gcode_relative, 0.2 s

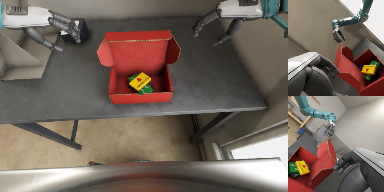R 494 -212 1091, 13 37 -92, 26 88 39, 54, tips 15 12 124, 21 81 125, 4 81 125. L 482 214 1093, 19 -35 -92, -22 89 -39, 52, tips 15 -13 125, 21 -80 125, 4 -81 126. Base. Camera 127 -3 1369, 50 -2 -86, -4 -100 0

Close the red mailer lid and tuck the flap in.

T1 G91 G1 X18.5 Y10.9 Z-5.5 A2.8 B7.5 C-2.7 S60.2
T1 M100 (thumb) 0.9 -2.6 0.0
T1 M100 (index) 0.0 1.6 0.0
T1 M100 (middle) 0.0 1.6 0.0
T2 G91 G1 X15.6 Y-6.5 Z-2.6 A-2.6 B6.8 C2.7 S57.8
T2 M100 (thumb) 0.8 3.2 0.0
T2 M100 (index) 0.8 -1.5 0.0
T2 M100 (middle) 0.0 -1.5 0.0
